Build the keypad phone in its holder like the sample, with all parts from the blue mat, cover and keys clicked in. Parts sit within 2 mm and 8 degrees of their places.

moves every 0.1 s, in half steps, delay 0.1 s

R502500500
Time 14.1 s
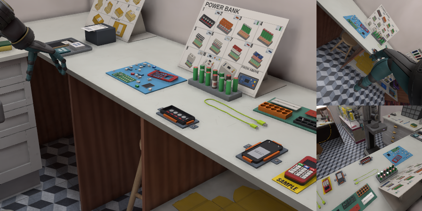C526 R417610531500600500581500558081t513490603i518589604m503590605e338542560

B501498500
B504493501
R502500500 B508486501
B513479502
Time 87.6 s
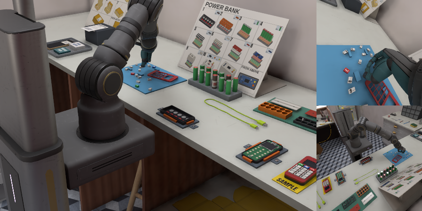C526 R482651654481598503525502597000t515531591i516545592m505537558e488567558

R521498473498510500500
R521498473498510500500
R521498473498510500500
R523498473498510500500
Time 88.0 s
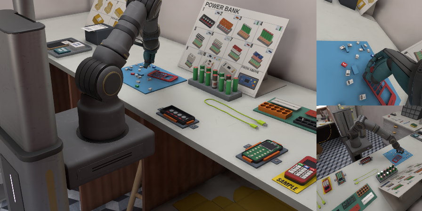C526 R485650650481598503530503595000t515531591i516545592m505537558e487564555

R521498473500510500500
R521498473498510500500
R523500471498512500500
R523498471498512500500
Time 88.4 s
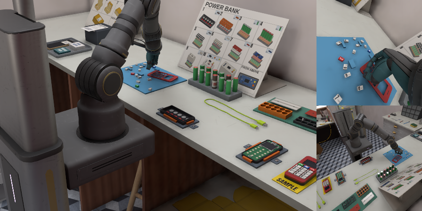C526 R488650646482598503535504594000t515531591i516545592m505537558e486562553

R523500469498512500500
R523498469498510500500
R523500469498510500500e499486484
R523498471498512500500e497486483
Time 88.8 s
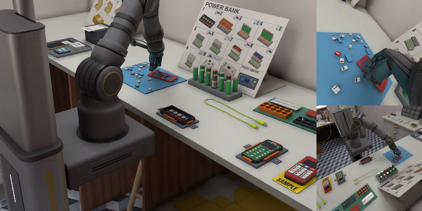C526 R492650641482598503541505591000t515531591i516545592m505537558e485559551

R523500469498512500500
R523500469498512500500
R524500468498512500500
R526498468498512500500
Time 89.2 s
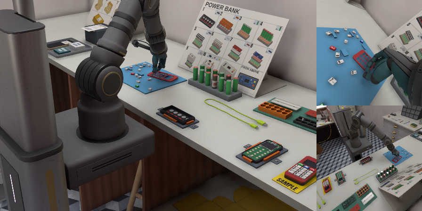C526 R495651637482598504547505588000t515531591i516545592m505537558e484557549

R526498466498512500500
R526498466498512500500
R524500466498514500500
R526498466498514500500
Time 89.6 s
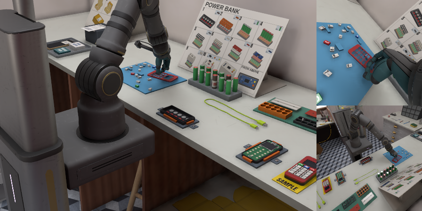C526 R499650632483598504552506585000t515531591i516545592m505537558e483555546

R524500466498514500500
R526498464496514499500
R527500462496514499500
R529498462496514499500
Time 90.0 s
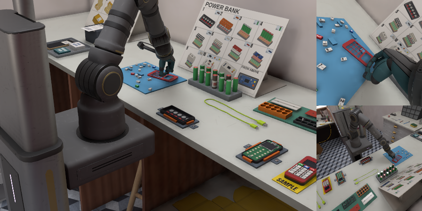C526 R503650626483599504559507581000t515531591i516545592m505537558e481553544

R527500462498514500500
R521500471
hold
hold
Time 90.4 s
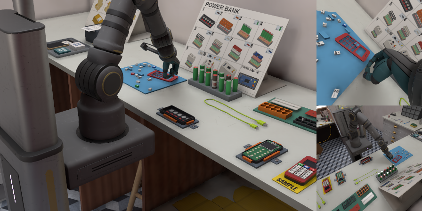C526 R506650621484599504564507577000t515531591i516545592m505537558e479551542

hold
hold
Rt501504498i500497499m500500499
R502498498500502502500
R510498488500506502500
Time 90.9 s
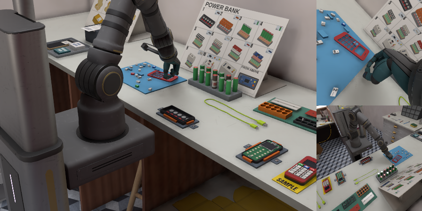C526 R507651621484599504564507576000t515531591i516545592m506537558e479551542

R518498477498510502500
R526500464498514500500
R529500458498516500500
R530500456498516500500
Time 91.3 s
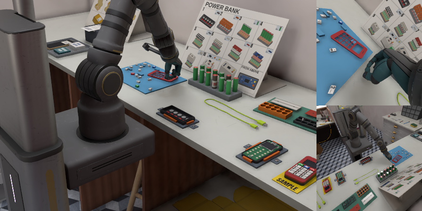C526 R509650618483599504567508573000t515532591i516545592m506537557e479550541

R530500454496516501500
R530498454496518501500
R530498452496518501500
R530498452498518502500
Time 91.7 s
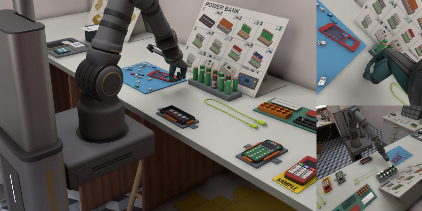C526 R513650611483599504573510567000t515532591i516545592m506537557e478549538

R531498450498518500500
R531500450498518502500
R531500450496518501500
R531500448496520501500
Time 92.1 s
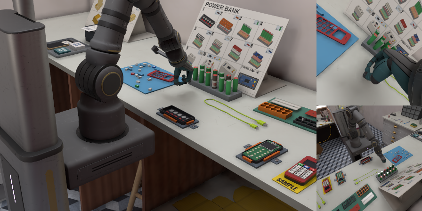C526 R518650604484599504580511560000t515532591i516545592m506537557e476548536

R531500448496520501500
R529500448498520500500
R529500446498518502500
R529500446498518502500
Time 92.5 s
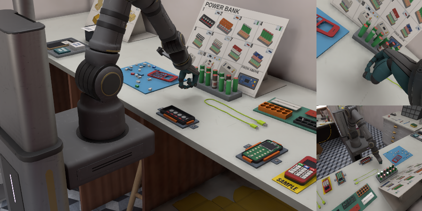C526 R522650596483598504585512551000t515532591i516545592m506537557e475547534

R529500446496520501500
R529500446496520501500
R529500446496520501500
R530500442498520502500
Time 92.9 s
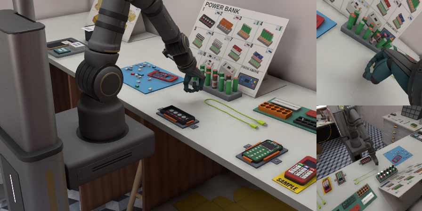C526 R527651588483598505590513541000t515532591i516545592m506537557e475546531

R530498442498520502500
R528498440498522502500
R528500440496522501500
R528500440496522501500
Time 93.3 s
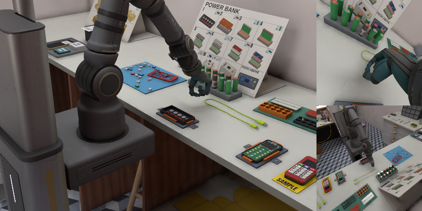C526 R531650579483598505594515531000t515532591i516545592m506537557e474545529

R529500438498522502500
R529500436497522504500
R527500436497522504500
R527500436497522504500
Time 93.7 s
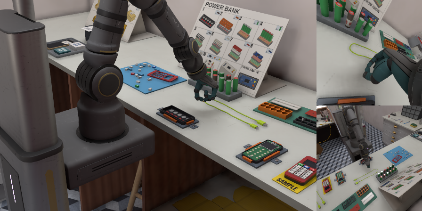C526 R535651570482598506597516520000t515532591i516545592m506537557e474545527

R525500437498522502500
R525500437498522502500
R524500439498520502500
R524498439497520504500
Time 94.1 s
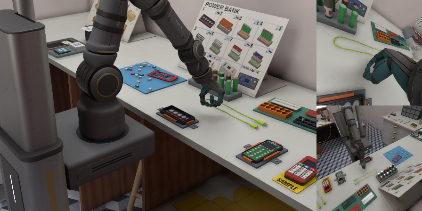C526 R539651560482598507598518508000t515532591i516545592m506537557e474544525

R522498441497520504500
R522498443498520502500
R519500446498518502500
R519500448498518502500t500503499i501496498
